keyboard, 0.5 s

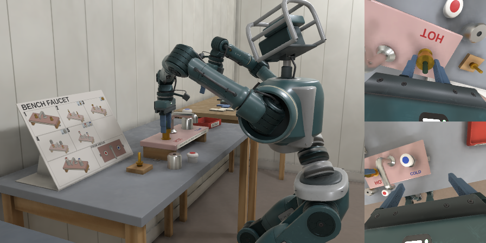R 117 185 1611, -24 96 12, 45 0 89, 110. L -67 322 1402, 0 100 0, -34 0 -94, 41. Base. Camera 434, 0 20 98, 100 0 0

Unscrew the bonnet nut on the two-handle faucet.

L> e59 z15
